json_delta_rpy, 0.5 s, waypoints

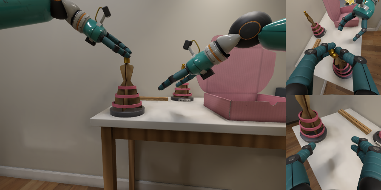R 617 -27 111, 53 66 -53, 82 -56 14, 89, tips 0 -54 146, 12 52 147, -12 53 146. L 614 135 220, 42 -74 -52, -90 -26 -35, 4, tips 0 12 145, 12 -2 145, -12 -16 147. Base. Head 8 8. Camera 183 13 131, 98 14 -14, 14 -99 0

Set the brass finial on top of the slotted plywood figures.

{"right": {"thumb": {"thumb_x": 0.0, "thumb_y": -0.2, "thumb_z": 0.0}, "index": {"index_x": 0.0, "index_y": -0.3, "index_z": -0.2}, "middle": {"middle_x": 0.0, "middle_y": 0.2, "middle_z": 0.3}}, "left": {"position": {"x": -0.1, "y": -0.2, "z": -6.5}, "grip": 0.00, "thumb": {"thumb_x": 0.0, "thumb_y": -4.9, "thumb_z": -1.6}, "index": {"index_x": 0.0, "index_y": 1.5, "index_z": -1.0}, "middle": {"middle_x": 0.0, "middle_y": 7.9, "middle_z": -2.5}}, "base": {"forward": 0.1, "left": -0.2, "turn_left": 0.0}, "head": {"pan": -0.1, "tilt": 0.0}}
